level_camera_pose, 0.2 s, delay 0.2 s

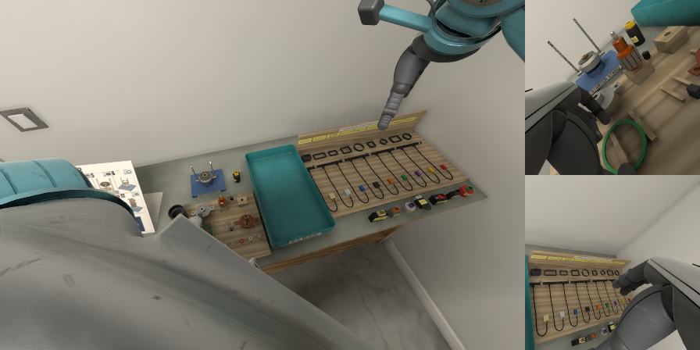R 225 205 310, 0 100 0, 55 0 84, 96, tips 15 -12 123, 21 106 124, 4 106 125. L -229 756 298, 7 99 14, 16 12 -98, 37, tips 15 -11 113, 15 -82 114, 6 -43 74. Base. Camera 782, 0 79 61, 100 0 0
R556551328500600500555500584096t500500500i500500500m500500500 L443689325507599514516512402037t500500500i500500500m500500500 B500500500

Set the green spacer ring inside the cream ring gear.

R556551327 L443692325t500499500
